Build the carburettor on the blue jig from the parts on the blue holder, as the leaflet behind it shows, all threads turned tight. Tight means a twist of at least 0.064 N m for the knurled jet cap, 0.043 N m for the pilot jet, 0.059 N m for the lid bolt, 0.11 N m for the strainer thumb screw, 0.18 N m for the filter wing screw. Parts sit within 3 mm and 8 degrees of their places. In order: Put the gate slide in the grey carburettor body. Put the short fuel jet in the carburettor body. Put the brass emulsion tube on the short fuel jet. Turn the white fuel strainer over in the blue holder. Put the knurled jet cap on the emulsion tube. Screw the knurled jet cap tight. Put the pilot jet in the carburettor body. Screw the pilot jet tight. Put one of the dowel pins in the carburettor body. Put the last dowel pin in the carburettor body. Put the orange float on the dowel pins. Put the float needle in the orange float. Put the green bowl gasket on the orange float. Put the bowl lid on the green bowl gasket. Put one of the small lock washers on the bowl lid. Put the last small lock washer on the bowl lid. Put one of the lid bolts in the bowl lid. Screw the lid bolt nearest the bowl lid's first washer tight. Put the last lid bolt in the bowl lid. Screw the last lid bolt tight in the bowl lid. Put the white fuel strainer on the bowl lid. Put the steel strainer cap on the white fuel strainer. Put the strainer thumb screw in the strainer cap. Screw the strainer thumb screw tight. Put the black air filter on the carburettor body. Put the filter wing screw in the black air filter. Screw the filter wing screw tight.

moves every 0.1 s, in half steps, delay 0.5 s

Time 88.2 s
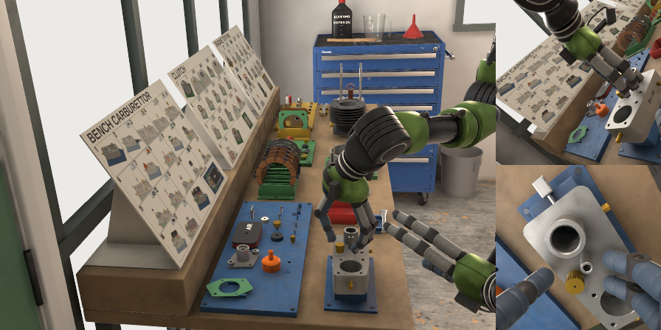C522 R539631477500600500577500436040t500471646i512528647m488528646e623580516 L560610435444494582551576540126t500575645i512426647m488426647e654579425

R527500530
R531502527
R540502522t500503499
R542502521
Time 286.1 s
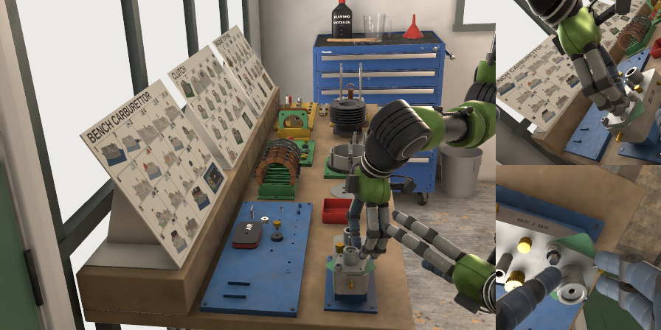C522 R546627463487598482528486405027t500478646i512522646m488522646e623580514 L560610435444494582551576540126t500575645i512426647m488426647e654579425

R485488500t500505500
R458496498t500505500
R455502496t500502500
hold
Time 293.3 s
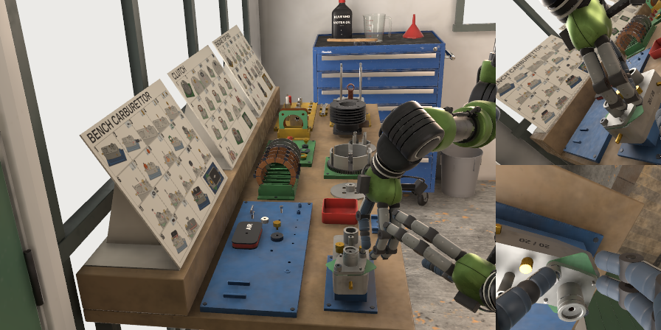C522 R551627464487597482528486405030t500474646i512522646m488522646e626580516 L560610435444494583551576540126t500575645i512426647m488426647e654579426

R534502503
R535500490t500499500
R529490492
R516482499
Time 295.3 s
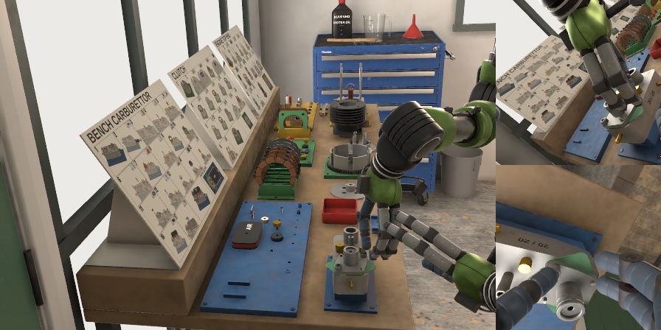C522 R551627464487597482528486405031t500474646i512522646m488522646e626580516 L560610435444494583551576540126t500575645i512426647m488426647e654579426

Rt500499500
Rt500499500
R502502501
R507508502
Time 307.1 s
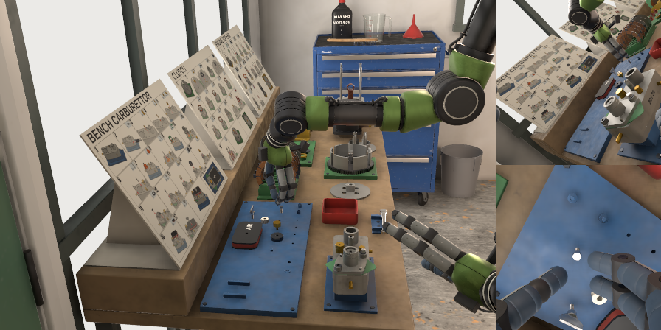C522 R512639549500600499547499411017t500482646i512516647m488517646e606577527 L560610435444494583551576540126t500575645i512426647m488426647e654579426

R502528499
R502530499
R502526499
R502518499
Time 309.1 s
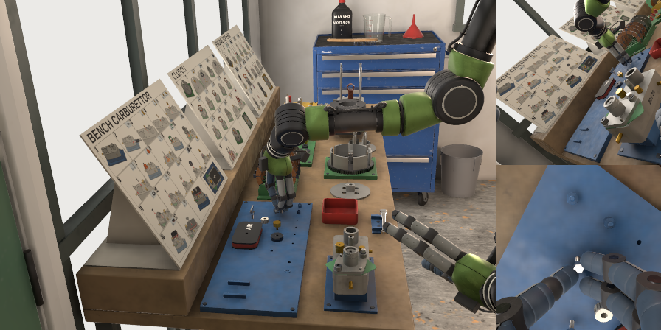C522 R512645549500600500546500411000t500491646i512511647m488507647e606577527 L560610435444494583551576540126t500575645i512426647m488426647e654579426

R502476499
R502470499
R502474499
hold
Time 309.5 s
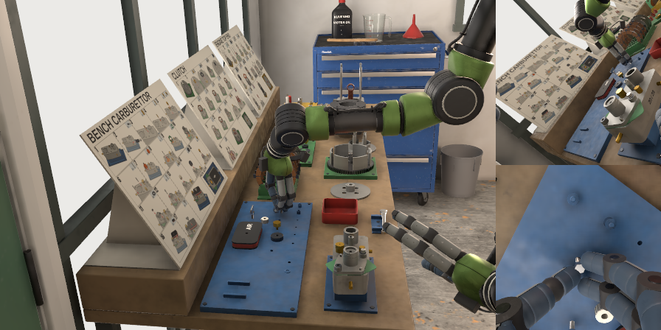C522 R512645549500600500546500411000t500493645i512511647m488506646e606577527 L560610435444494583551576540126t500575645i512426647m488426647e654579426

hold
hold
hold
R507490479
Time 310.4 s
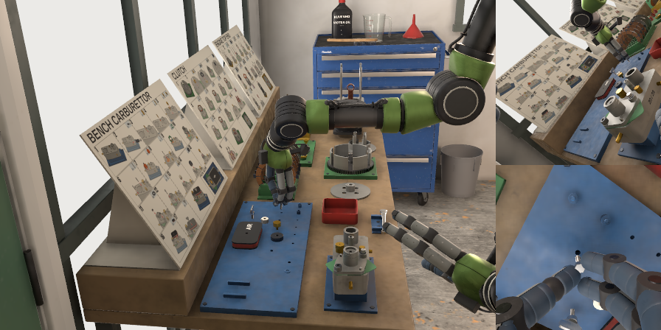C522 R512641549500600500546500411000t500493646i512511647m488506646e606577527 L560610435444494583551576540126t500575645i512426647m488426647e654579426

R529466371497490497500
R529466369497490497500
R529468369497490497500
R529466369496490495500
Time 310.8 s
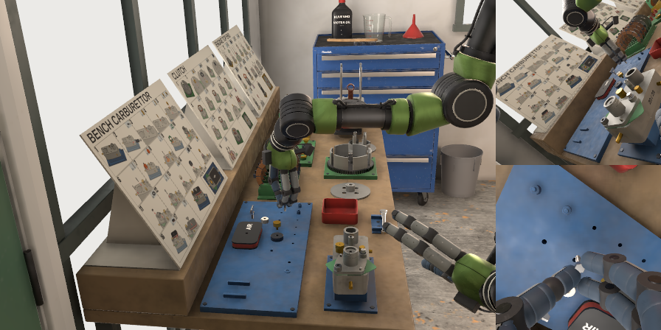C522 R515637537500600500548500412000t500493646i512511647m488506646e609578524 L560610435444494583551576540126t500575645i512426647m488426647e654579426

R529466369496488495500
R529468369496488495500
R531470368497488497500
R531470368497490497500
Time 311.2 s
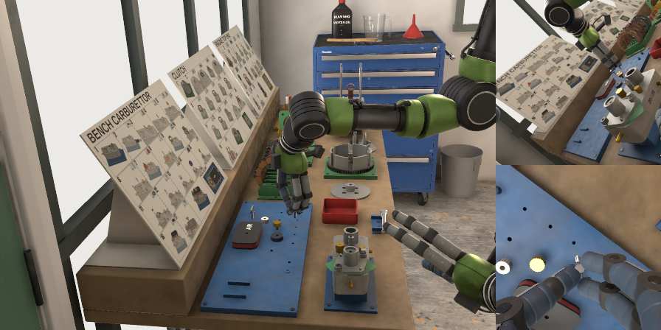C522 R519632517502600499553498415000t500493646i512511647m488506646e612578520 L560610435444494583551576540126t500575645i512426647m488426647e654579426

R531468368497490497500
R531470368497492497500
R531472368497492497500
R530476373497494497500
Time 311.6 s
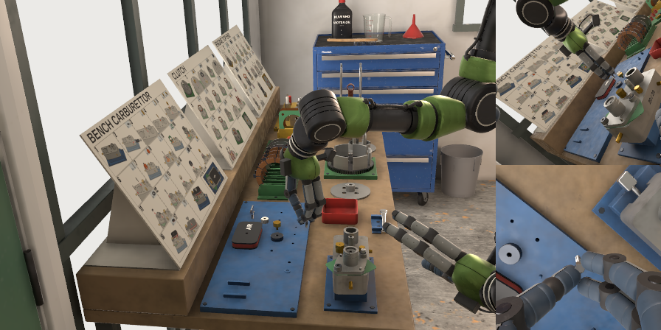C522 R523627497504600498558496419000t500493646i512511647m488506646e611578516 L560610435444494583551576540126t500575645i512426647m488426647e654579426

R525482391
R521488415
R512494449
R507496475
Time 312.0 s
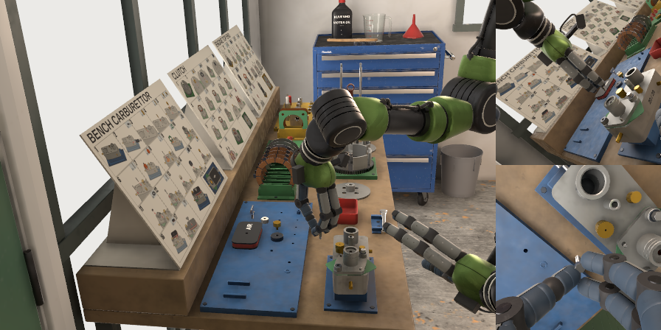C522 R528622476505600498562495422000t500493646i512511647m488506646e609576509 L560610435444494583551576540126t500575645i512426647m488426647e654579426

R504498493
hold
hold
R505512503499498498500
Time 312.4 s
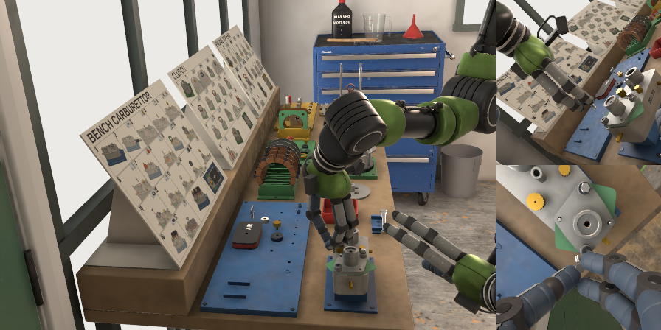C522 R532620459507600497564493423000t500493646i512511647m488506646e606574502 L560610435444494582551576540126t500575645i512426647m488426647e654579426

R508526506
R508530506
R506524505
R503516503
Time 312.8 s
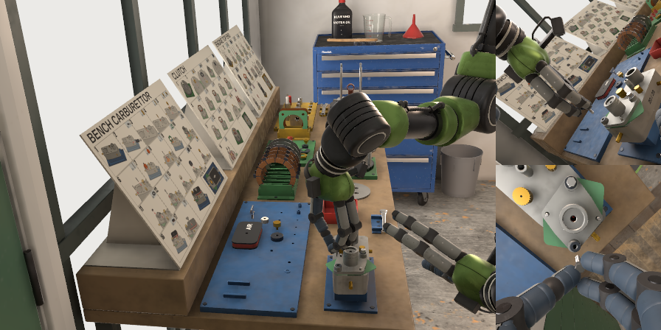C522 R532620457507600497563493423000t500493646i512511647m488506646e605573500 L560610435444494583551576540126t500575645i512426647m488426647e654579426

R502512501t500503499i500493497
R501510502
R501506502
hold
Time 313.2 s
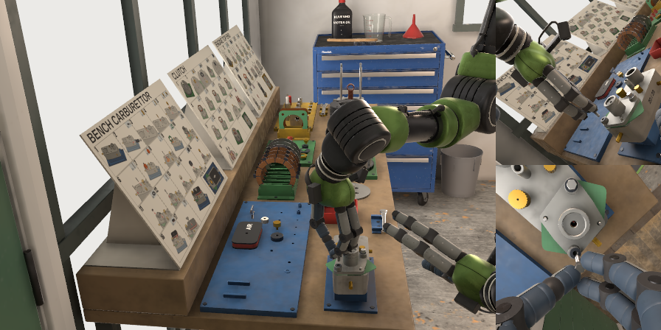C522 R533623457508600497564492424000t500493646i512511647m488506646e606573501 L560610435444494583551576540126t500575645i512426647m488426647e654579426

hold
R501498504
R501496504
R502494501
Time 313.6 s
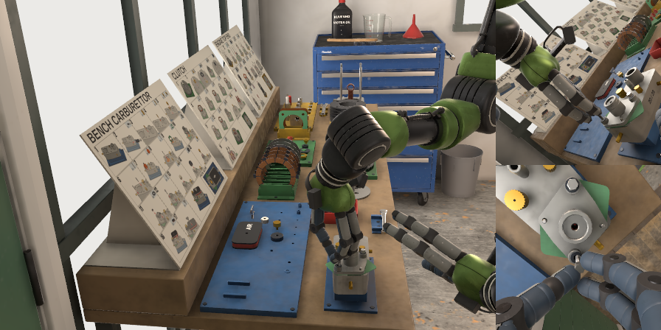C522 R533625458508600497564492424000t500493646i512510647m488506646e606574501 L560610435444494583551576540126t500575645i512426647m488426647e654579426

R502494499
hold
hold
hold
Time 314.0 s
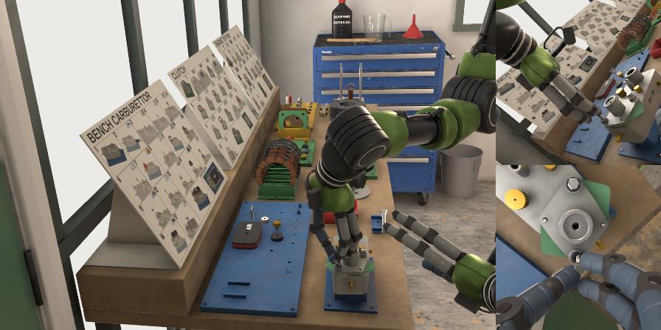C522 R533625458508600497564492424000t500493646i512510647m488506646e606574501 L560610435444494583551576540126t500575645i512426647m488426647e654579426

hold
R501498502
R499498504
hold
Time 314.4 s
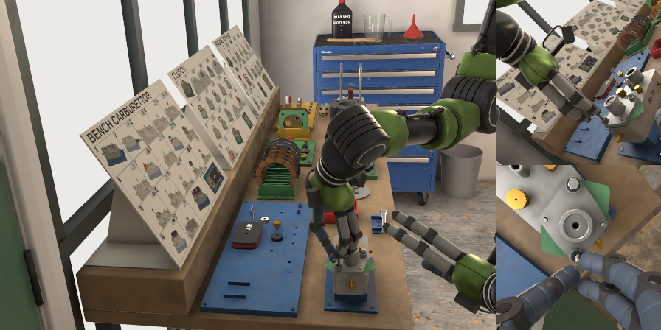C522 R533624458508600497564492424000t500493646i512510647m488506646e606574501 L560610435444494583551576540126t500575645i512426647m488426647e654579426

hold
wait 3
R502500499
hold
R502504499
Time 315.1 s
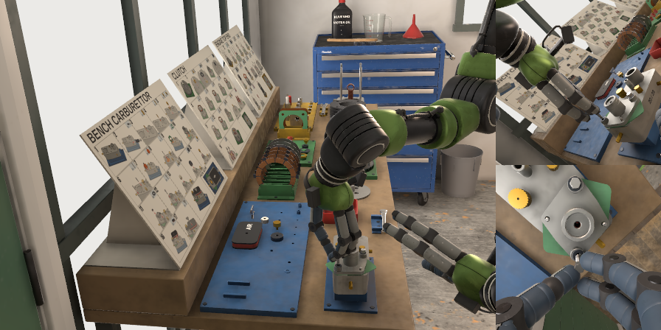C522 R532624458508600497564492424000t500493646i512510647m488506646e606574501 L560610435444494583551576540126t500575645i512426647m488426647e654579426

R502504501
R502504501
R503504503
R501504504
R501504504
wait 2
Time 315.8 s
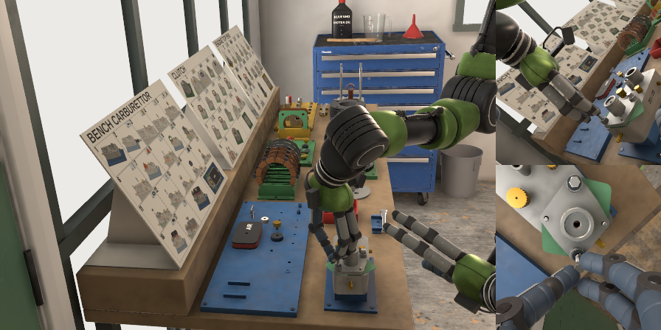C522 R532625458508600497564492424000t500493646i512510647m488506646e606573501 L560610435444494583551576540126t500575645i512426647m488426647e654579426

R502500501
hold
hold
hold
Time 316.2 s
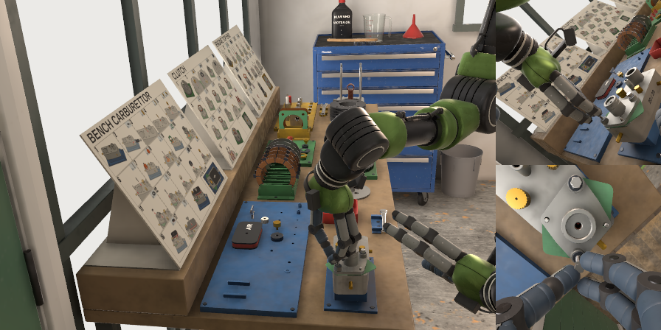C522 R532626458508600497564492424000t500493646i512510647m488506646e606574501 L560610435444494583551576540126t500575645i512426647m488426647e654579426

R502502499
R502506499
R502508499
R504510501
R504510501
R502510501
R502508501
hold
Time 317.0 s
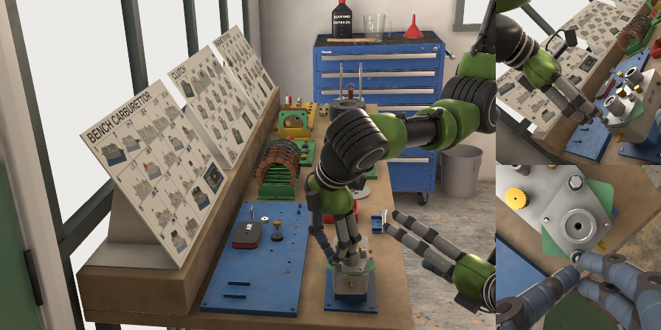C522 R532626458508600497564492424000t500493646i512510647m488506646e606574501 L560610435444494583551576540126t500575645i512426647m488426647e654579426

hold
hold
hold
hold
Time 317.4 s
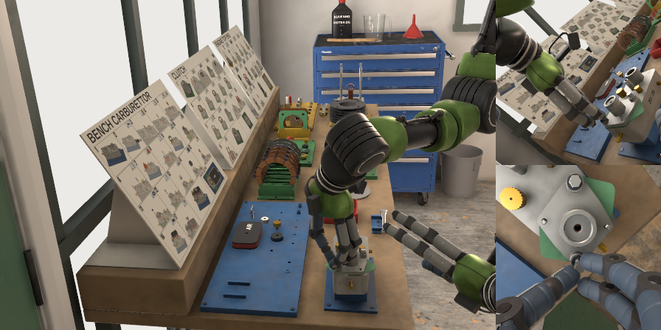C522 R532628458508600497564492424000t500493646i512510647m488506646e606574501 L560610435444494583551576540126t500575645i512426647m488426647e654579426

hold
Rt500503499i500495498
Rt500501500i500498500
Rt500499500i500501500m500501500
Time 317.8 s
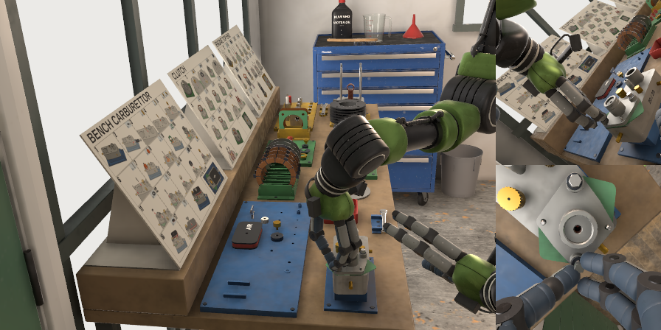C522 R533629458508600497564492424000t500493646i512510647m488506646e606574501 L560610435444494583551576540126t500575645i512426647m488426647e654579426

Rt500498500i500502500m500503500
Rt500496499i500503499m500504500
Rt500495499i500504499m500505500
Rt500491499i500507499m500507500
Rt500493500i500505500m500506501
Ri500501500m500505501
Rt500499500
Ri500498500
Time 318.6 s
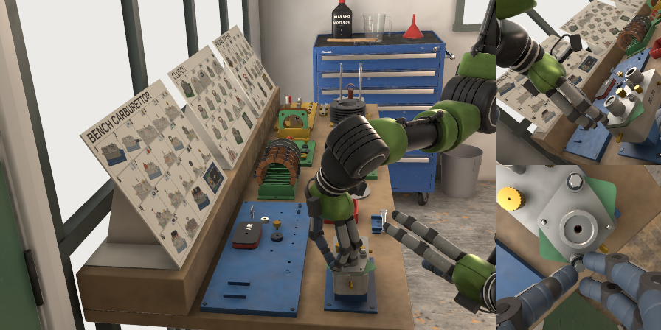C522 R532629458508600497564492424002t500491646i512513647m488508646e606574501 L560610435444494583551576540126t500575645i512426647m488426647e654579426

R502492501
R502486501t500496500i500504500m500505500
R504484499500494500500t500493500i500506500m500508500
R508486498501486502500i500506500m500507500
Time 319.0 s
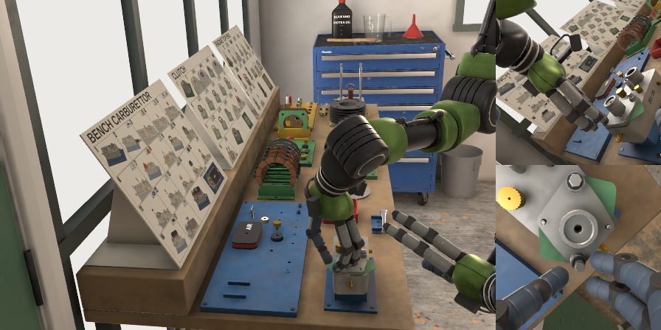C522 R532629458508600497564492424016t500483645i512518647m488515646e606574501 L560610435444494583551576540126t500575645i512426647m488426647e654579426

R509488495501476504500
R511490495500468508500
R511492495500462508500
R513494494500460508500
R513494494502460508500
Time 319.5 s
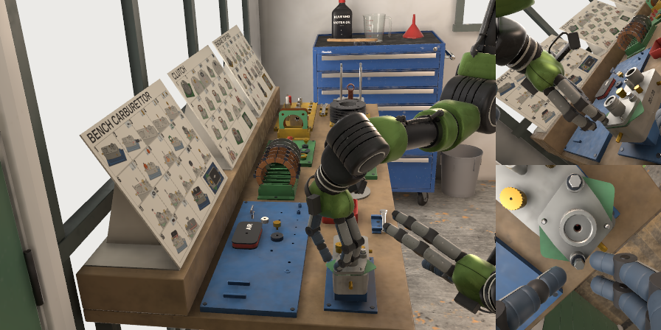C522 R532627458508600497564492424022t500480645i512519647m488519647e606574501 L560610435444494583551576540126t500575645i512426647m488426647e654579426

R513496494502460508500
R513496494502466508500
R511498495500474506500
hold
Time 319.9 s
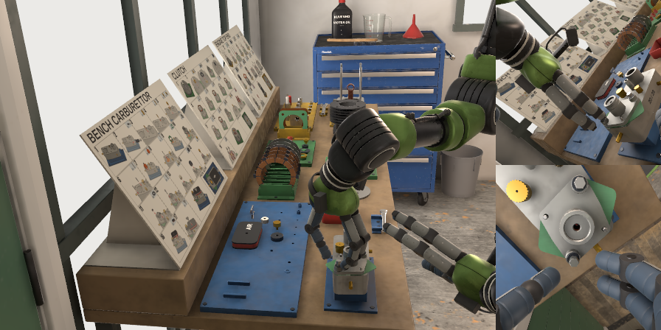C522 R534626457505600498575495434030t500476645i512523647m488523647e609575503 L560610435444494583551576540126t500575645i512426647m488426647e654579426

hold
R504500499
hold
hold
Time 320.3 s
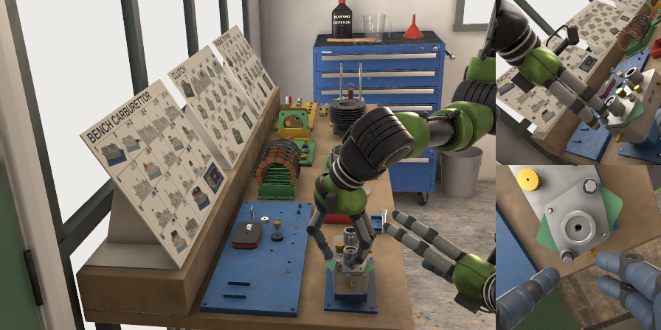C522 R535625456502600500588498452030t500476645i512523647m488523647e613577505 L560610435444494583551576540126t500575645i512426647m488426647e654579426

hold
R508510500
R514518498
R517518510
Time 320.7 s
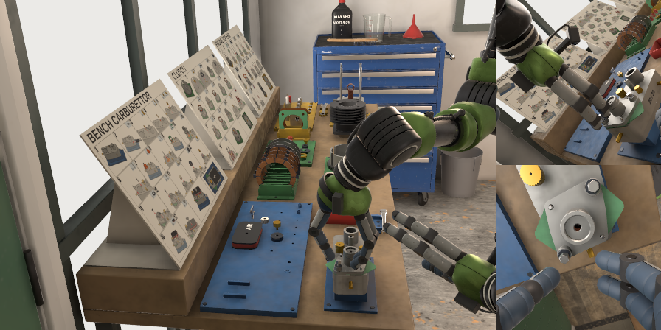C522 R536625455500600500590500457030t500476645i512523647m488523647e615577506 L560610435444494583551576540126t500575645i512426647m488426647e654579426

R516512520
R523504522
R532502518502500499500
R528492517
R514482513t500505500
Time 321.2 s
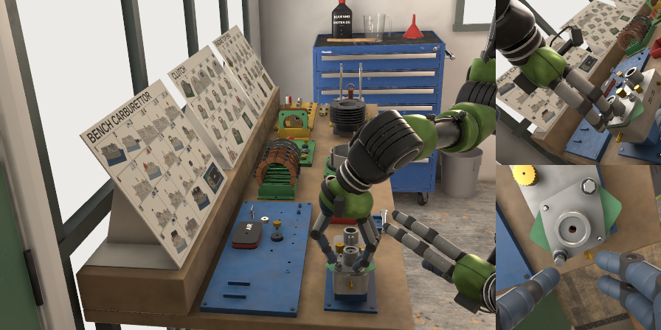C522 R537627455500600500590500457030t500476645i512523647m488523647e615577506 L560610435444494583551576540126t500575645i512426647m488426647e654579426

R492486488t500507499
R477496463t500505499
R477510465t500501500
R487516485t500499500
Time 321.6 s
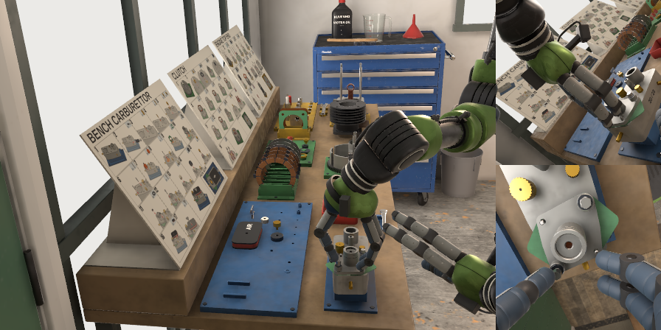C522 R540627457499600500591501458035t500471646i512523647m488523647e618578509 L560610435444494583551576540126t500575645i512426647m488426647e654579426

R500516515
R509508531
R521502529
R531500522
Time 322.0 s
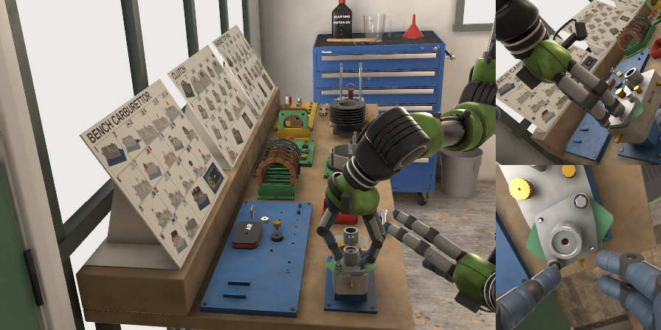C522 R539626455500600500591500458028t500477645i512523647m488523647e618578508 L560610435444494582551576540126t500575645i512426647m488426647e654579426

R528490517
R515480510t500505499
R494484485t500507499
R477496463
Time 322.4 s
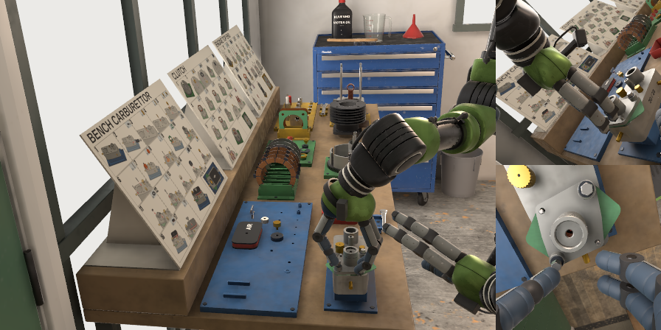C522 R538628455500600500591500458031t500475645i512523647m488523647e616578507 L560610435444494582551576540126t500575645i512426647m488426647e654579425

R477510465t500501500
R488516487t500499500
R500516515
R509508531
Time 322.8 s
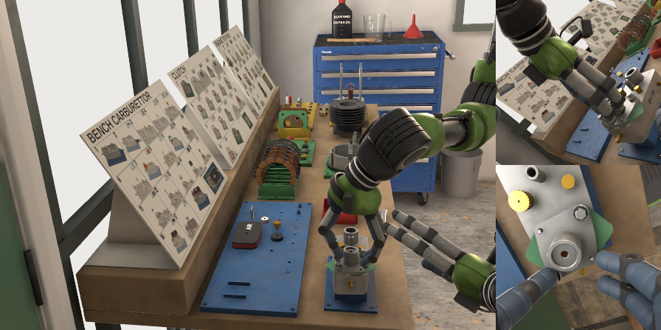C522 R541626458500600500591500458031t500475645i512523647m488523647e619579510 L560610435444494583551576540126t500575645i512426647m488426647e654579426

R520502527
R531500522
R528490517t500502500
R516482512t500505500
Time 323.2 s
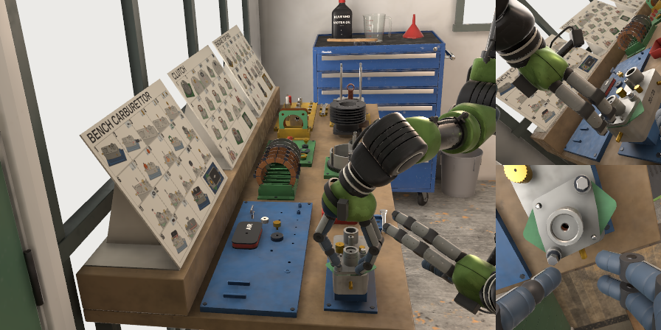C522 R538628454500600500591500458029t500477645i512523647m488523647e616577506 L560610435444494582551576540126t500575645i512426647m488426647e654579425

R494486485t500506500
R477496463t500504500
R477510465t500501500
R488516487
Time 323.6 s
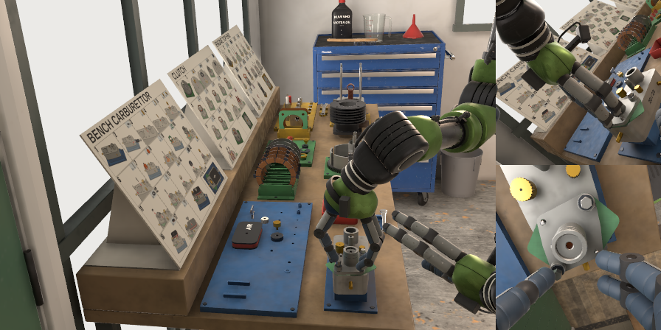C522 R539628457499600500591501458035t500471646i512523647m488523647e618578509 L560610435444494583551576540126t500575645i512426647m488426647e654579426

R500516515t500498500
R508508529
R520502527
R531500522
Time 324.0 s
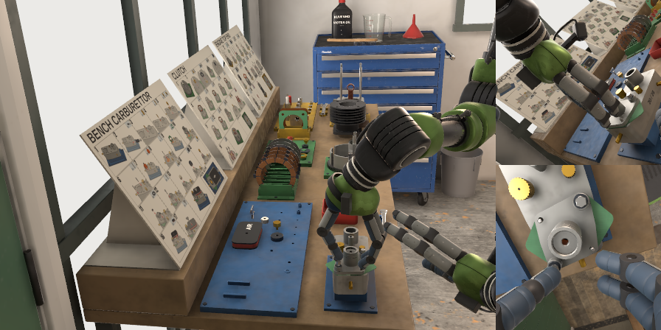C522 R539626455500600500591500458029t500477646i512523647m488523647e618578508 L560610435444494582551576540126t500575645i512426647m488426647e654579426

R528490519
R516482512t500505499
R494486485t500507499
R477496463
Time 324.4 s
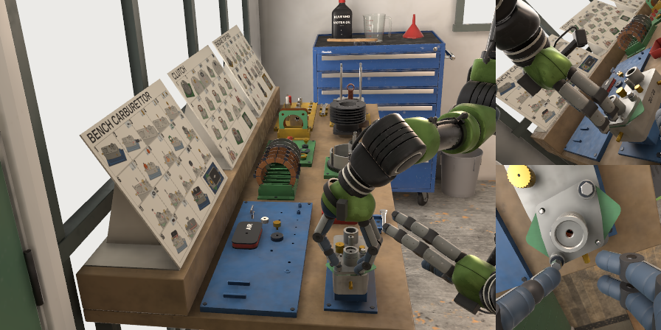C522 R538628455500600500591500458030t500475646i512523647m488523647e616578507 L560610435444494582551576540126t500575645i512426647m488426647e654579425

R477510465t500501500
R488516487t500499500
R500516515
R509508531
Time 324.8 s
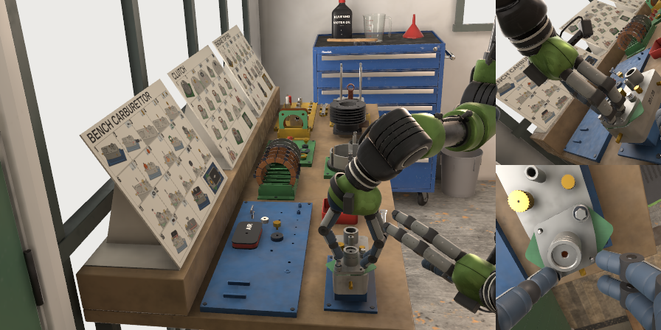C522 R541627458500600500591500458031t500475646i512523647m488523647e619579510 L560610435444494583551576540126t500575645i512426647m488426647e654579426

R520502527
R533500522
R528490517
R515480510t500505500
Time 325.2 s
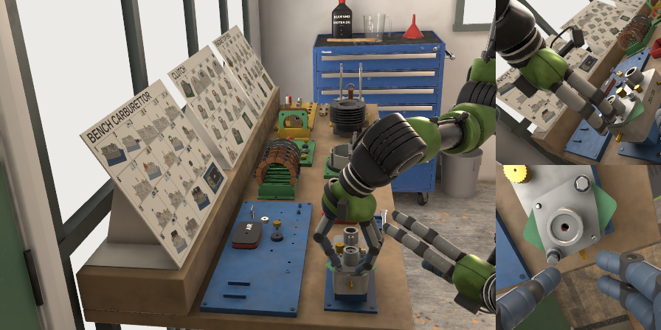C522 R538628454500600500591500458029t500477645i512523647m488523647e616577506 L560610435444494582551576540126t500575645i512426647m488426647e654579425

R492484486t500507499
R477496463t500505499
R477510465t500501500
R490516486
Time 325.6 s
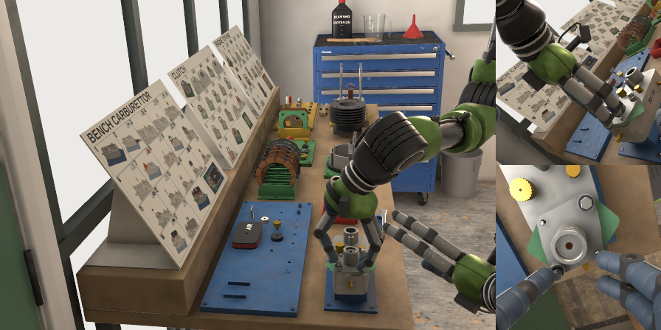C522 R540628457499600500591501458035t500470646i512523647m488523647e618578509 L560610435444494583551576540126t500575645i512426647m488426647e654579426

R502516514
R509508531t500499500
R520502527
R531500522
